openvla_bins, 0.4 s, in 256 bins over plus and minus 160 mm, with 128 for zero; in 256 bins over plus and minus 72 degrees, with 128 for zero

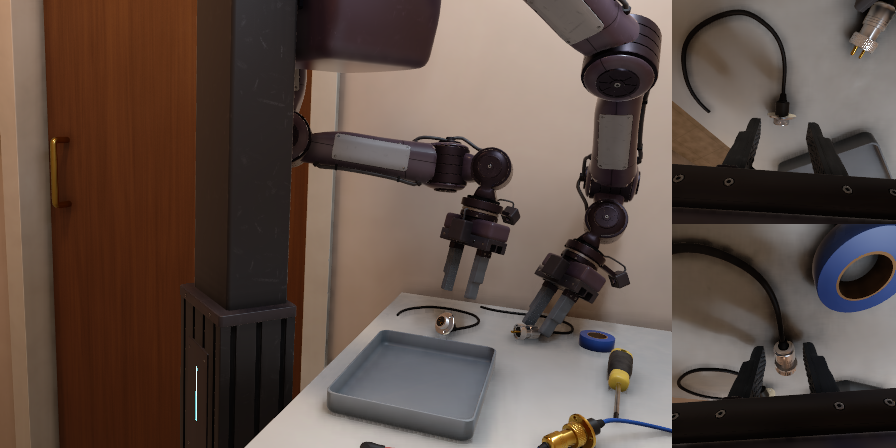R 346 171 1039, -55 84 -1, 28 17 -95, 38. L 211 108 1041, -25 97 4, 53 17 -83, 46. Base. Camera 1177, 5 -98 -17

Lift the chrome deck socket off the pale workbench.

125 133 128 128 128 128 88 128 128 128 128 128 128 108 128 128 128
